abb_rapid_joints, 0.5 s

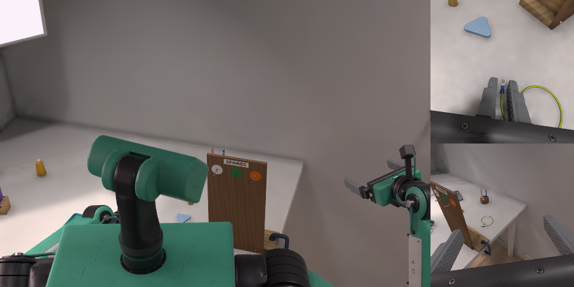R joints -4 47 61 131 -91 84 -17, 416 -498 1165, 89 33 -33, 39 -91 15, 110. L joints 38 30 -51 86 -105 48 -38, 660 62 758, 31 -71 -63, -92 -40 0, 14. Torso joints 604. Base. Camera -699 -132 2008, 83 0 -56, -1 -100 -2
T_ROB_R: MoveAbsJ [-3.9,46.8,60.8,130.7,-90.5,84.2,-16.8], vmax, fine, tool0;
T_ROB_R: g_MoveTo 110.0;
T_ROB_L: MoveAbsJ [38.0,29.6,-50.7,85.6,-105.4,48.3,-37.9], vmax, fine, tool0;
T_ROB_L: g_MoveTo 14.0;
Set_torso [604.4];
Set_base [0.0,0.0,0.0];

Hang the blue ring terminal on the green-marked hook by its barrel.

T_ROB_R: MoveAbsJ [-3.9,46.9,60.7,130.7,-90.6,84.2,-16.8], vmax, fine, tool0;
T_ROB_L: MoveAbsJ [37.9,29.5,-50.8,85.4,-105.4,48.1,-38.0], vmax, fine, tool0;
Set_base [-0.1,-0.2,0.0];
